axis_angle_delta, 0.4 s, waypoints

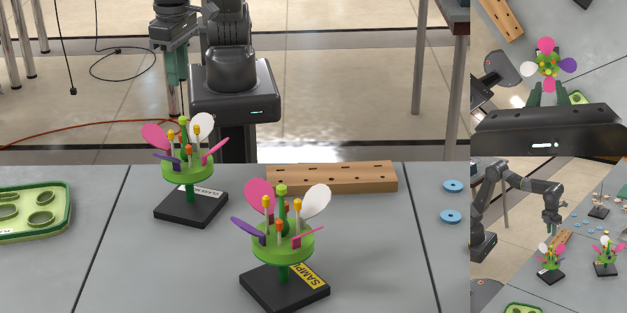R 650 -139 319, 1 -1 -100, 87 -50 1, 27. Camera 1963 -106 878, -87 5 -50, 9 99 -6

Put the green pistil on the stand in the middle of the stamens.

position: 0.0 0.0 0.2
